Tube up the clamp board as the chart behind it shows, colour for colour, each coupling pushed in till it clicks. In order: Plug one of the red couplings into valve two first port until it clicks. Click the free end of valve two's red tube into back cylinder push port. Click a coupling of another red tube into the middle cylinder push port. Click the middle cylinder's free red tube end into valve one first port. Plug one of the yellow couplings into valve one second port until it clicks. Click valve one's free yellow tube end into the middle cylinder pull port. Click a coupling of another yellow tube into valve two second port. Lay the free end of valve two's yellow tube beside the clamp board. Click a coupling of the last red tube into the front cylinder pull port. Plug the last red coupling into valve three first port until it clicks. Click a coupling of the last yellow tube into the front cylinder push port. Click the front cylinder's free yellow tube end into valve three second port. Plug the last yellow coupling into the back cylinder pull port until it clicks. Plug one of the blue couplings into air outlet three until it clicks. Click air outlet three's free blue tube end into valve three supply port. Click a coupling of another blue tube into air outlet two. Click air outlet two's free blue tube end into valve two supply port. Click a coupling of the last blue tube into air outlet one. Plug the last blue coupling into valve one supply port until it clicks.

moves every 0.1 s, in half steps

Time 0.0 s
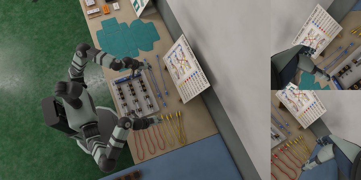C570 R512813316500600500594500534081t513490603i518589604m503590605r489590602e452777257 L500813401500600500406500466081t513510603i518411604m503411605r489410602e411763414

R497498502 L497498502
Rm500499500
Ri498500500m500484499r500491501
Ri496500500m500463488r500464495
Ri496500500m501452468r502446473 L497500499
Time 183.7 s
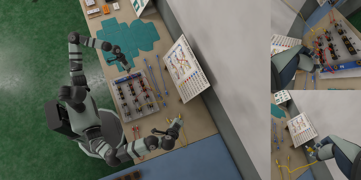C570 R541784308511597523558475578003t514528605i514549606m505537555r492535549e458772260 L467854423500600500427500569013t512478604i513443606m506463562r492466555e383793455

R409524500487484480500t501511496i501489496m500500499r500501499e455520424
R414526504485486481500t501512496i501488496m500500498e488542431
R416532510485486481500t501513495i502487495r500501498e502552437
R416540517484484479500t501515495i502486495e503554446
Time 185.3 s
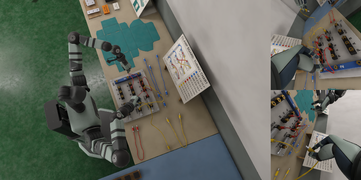C570 R494835355560580502508492599003t514528605i513549606m505537555r492535549e470778266 L467854423500600500427500569013t512478604i513443606m506463562r492466555e384792455

R464572576495492489500
R467572577495492492500
R467572577495494492500
R465572575495494492500
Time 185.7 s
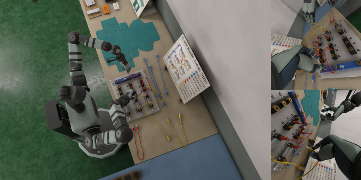C570 R487851373566575501502496600003t514528605i513549606m505537555r492535549e473776296 L467854423500600500427500569013t512478604i513443606m506463562r492466555e384792455

R466574572497494492500e497532631
R469576566498494494500e496546618
R475572552497496495500e494548597
R482566538498498497500
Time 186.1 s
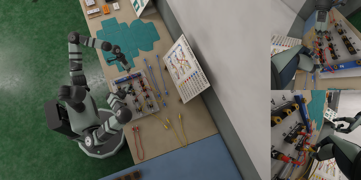C570 R481868388570572502498499600003t514528605i513549606m505537555r492535549e472784322 L467854423500600500427500569013t512478604i513443606m506463562r492466555e384792455

R489556519501498497500
R494542506
R497522499
hold
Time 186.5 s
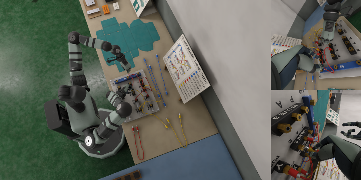C570 R479877391571571502497499600003t514528605i513549606m505537555r492535549e471791330 L467854423500600500427500569013t512478604i513443606m506463562r492466555e384792455

hold
hold
hold
R499498496
hold
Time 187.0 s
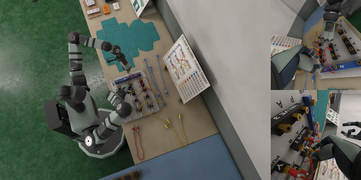C570 R479877391571571503497499600003t514528605i513549606m505537555r492535549e471791330 L467854423500600500427500569013t512478604i513443606m506463562r492466555e384792455

R499498496
R499498496
hold
hold
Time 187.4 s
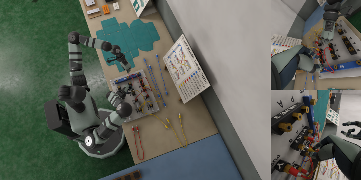C570 R480877391571571503497499600003t514528605i513549606m505537555r492535549e471791329 L467854423500600500427500569013t512478604i513443606m506463562r492466555e384792455

R517502501
R533506503
R522508500
R503510498
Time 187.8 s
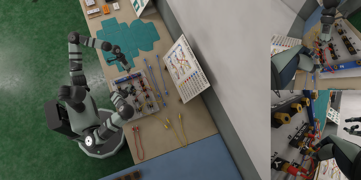C570 R484878391571571502497499600003t514528605i513549606m505537555r492535549e474792327 L467854423500600500427500569013t512478604i513443606m506463562r492466555e384792455

R494508499
R493504500t499508498
R494504499
R495504496
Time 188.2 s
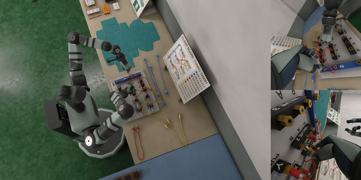C570 R483880391571571502497499600003t513528605i513549606m505537555r492535549e474793328 L467854423500600500427500569013t512478604i513443606m506463562r492466555e384792455

R493500497
R492496498
R489496498
R489498498
